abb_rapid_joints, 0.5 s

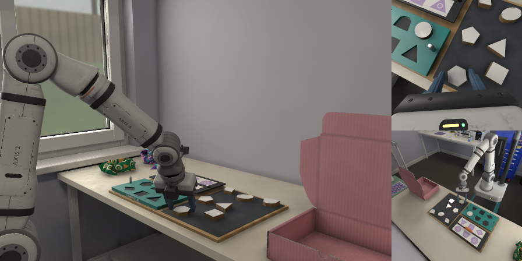R joints 22 5 128 39 32 -76, 504 -97 34, 45 18 -87, 38 -92 0, 57. Torso joints 226. Camera -224 -756 417, 76 63 -16, 64 -77 -1
MoveAbsJ [22.0,4.9,127.5,39.4,32.2,-75.6], vmax, fine, tool0;
g_MoveTo 57.4;
Set_torso [225.7];

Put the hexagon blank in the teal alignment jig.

MoveAbsJ [22.0,5.0,127.7,39.7,32.0,-76.0], vmax, fine, tool0;
g_MoveTo 39.4;
